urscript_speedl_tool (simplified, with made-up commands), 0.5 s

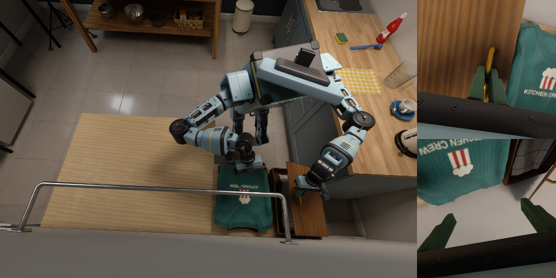R 235 889 194, 27 74 -61, 96 -24 13, 110. L 473 939 141, -10 93 -36, -99 -8 7, 8. Base. Camera 1131, 3 91 42, 100 -4 0

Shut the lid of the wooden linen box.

right: speedl(in_tool([0.000, 0.000, 0.000, 0.00, 0.00, 0.00]), a=5)
right: rq_move(0)
left: speedl(in_tool([-0.023, 0.033, 0.065, 0.16, 0.02, 0.00]), a=5)
left: rq_move(244)
set_base([0.000, 0.000, 0.000])
